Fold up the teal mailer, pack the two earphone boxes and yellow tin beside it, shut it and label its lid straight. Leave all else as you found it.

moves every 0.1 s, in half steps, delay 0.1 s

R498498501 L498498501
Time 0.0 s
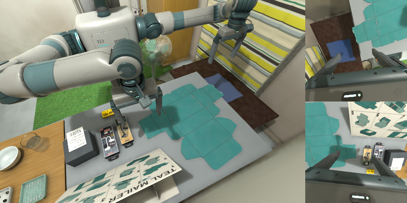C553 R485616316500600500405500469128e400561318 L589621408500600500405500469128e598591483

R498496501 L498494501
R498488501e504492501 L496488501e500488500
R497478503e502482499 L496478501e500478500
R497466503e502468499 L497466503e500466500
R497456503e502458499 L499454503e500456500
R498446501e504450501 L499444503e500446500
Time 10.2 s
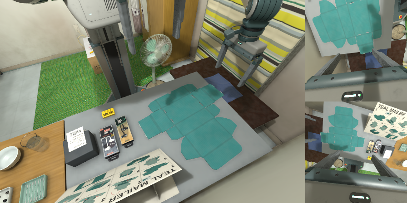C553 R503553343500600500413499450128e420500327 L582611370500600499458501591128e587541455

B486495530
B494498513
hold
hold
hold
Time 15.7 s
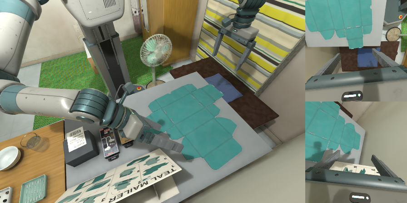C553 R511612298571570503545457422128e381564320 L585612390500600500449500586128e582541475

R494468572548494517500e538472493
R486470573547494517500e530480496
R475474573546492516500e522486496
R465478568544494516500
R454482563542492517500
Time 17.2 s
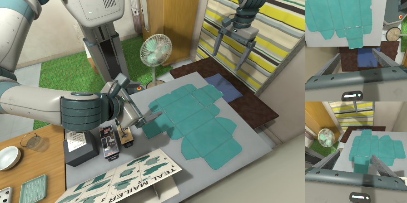C553 R493602329545564562555534424128e382560319 L585611390500600500449500586128e582541475

hold
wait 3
R497496503
hold
hold
hold
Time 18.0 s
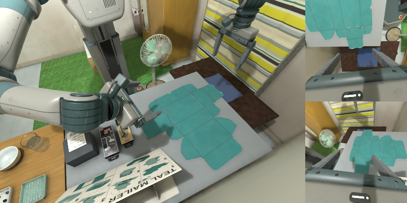C553 R493601330545564562555534424128e382560319 L585611390500600500449500586128e582541475

R496498501500498500460 L498538501
R496498501500498500460 L497580499
R498498501500500500460 L496614499
R500498500500500500460 L496620499
R499498503500500500468 L496622499
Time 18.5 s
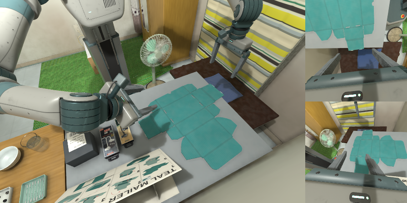C553 R492601330545564562556534425062e382560319 L585625389500600500449500586128e581546474

L496620501
L498620501e484554478
R498498501 L497612499
L497578499
L498540501
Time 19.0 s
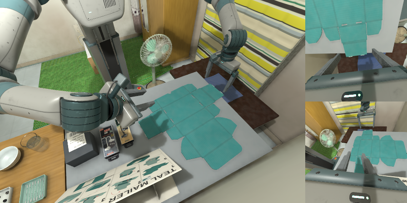C553 R492601330545564562556534425045e382560319 L585651389500600500449500586128e578558471

hold
hold
hold
L500516500
L501536497500502500500
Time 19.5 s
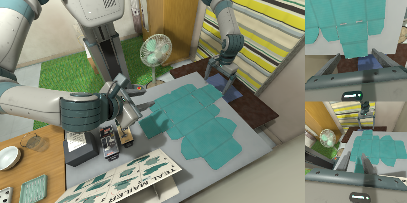C553 R492601330545564562556534425045e382560319 L585654389500600500449500586128e577561471

L501552496
L502554495
L501548497
L500536500
L499520503
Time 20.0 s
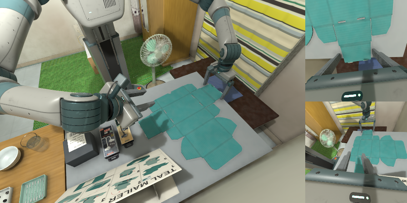C553 R492601330545564563556535425045e382560319 L585665388500600500450500587128e574567467

hold
hold
hold
L501498504
L506494506
L517492511
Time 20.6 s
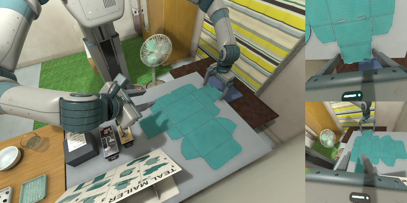C553 R492601330545564563556534425045e382560319 L585666388500600500450500587128e574568467

L522494515500500500496
L522498513
L514502510
L506502506
hold
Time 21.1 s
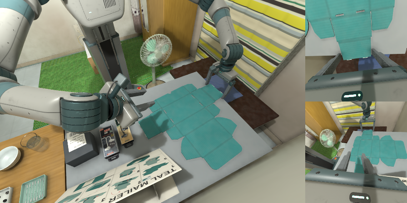C553 R492601330545564563556534425045e382560319 L589666391500600500450500587124e575567469

L501500502
L501500502499500498485
hold
L498500501
L498500501500500500500
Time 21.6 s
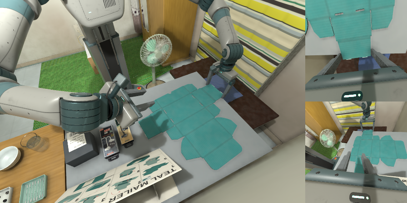C553 R492601330545564563556534425045e382560319 L590666391500600500450500587117e575567469

L499498503497500499500
L496482508488498491500
L492464513476496485500
L488450519465496480500e525472595
L485446522463498479500
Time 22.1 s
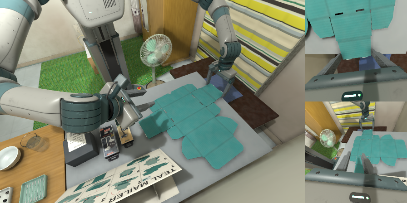C553 R493602329545564563556535425045e382560319 L589663392506600492449510585117e578565480

L483448525464498481500
L482450526464498481500
L480450528464496481500
L479450531463496479500
L477452531465496479500
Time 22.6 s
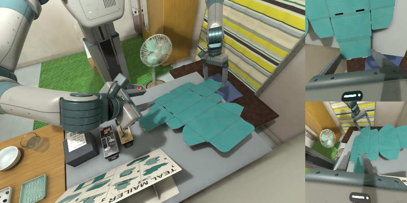C553 R493601330545564563556535425045e382560319 L586652397522592466450540577117e579561502

L475454532464498477500
L475456532464498477500
L473458533464498477500
L472460535464496477500
L472462535466496476500
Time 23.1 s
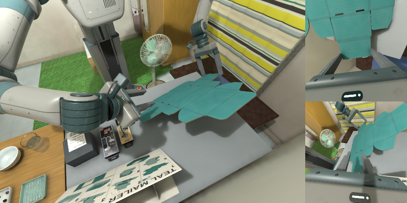C553 R492601330545564563556535425045e382560319 L581643404538575445457566561117e575562519

L471464538465496474500
L470466536466498476500
L477476525477498483500
L486486514488500489500
hold
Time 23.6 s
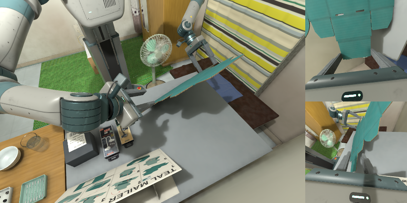C553 R492601330545564563556534425045e382560319 L576636411550554432468584543117e571565529

hold
hold
hold
hold
hold
hold
